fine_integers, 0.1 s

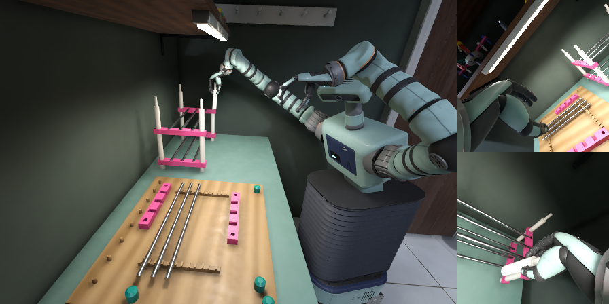R 666 -426 314, 0 0 -100, 76 -65 0, 15, tips 12 25 105, 19 52 106, 3 53 107. L 538 171 385, 41 -8 -91, -89 16 -42, 43, tips 9 -11 104, 18 -67 106, 4 -67 105. Base. Camera 833 730 512, -19 -88 -42, -98 20 4
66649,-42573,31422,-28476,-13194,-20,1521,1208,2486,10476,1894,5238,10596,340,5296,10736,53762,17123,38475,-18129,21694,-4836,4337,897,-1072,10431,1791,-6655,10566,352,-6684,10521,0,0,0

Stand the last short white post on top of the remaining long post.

66523,-46746,31668,-28496,-13183,-10,73,1236,3535,10203,1848,4842,10489,346,4881,10633,53711,17073,38511,-18122,21684,-4851,4334,890,-1091,10431,1787,-6599,10562,343,-6636,10593,11,2,-1
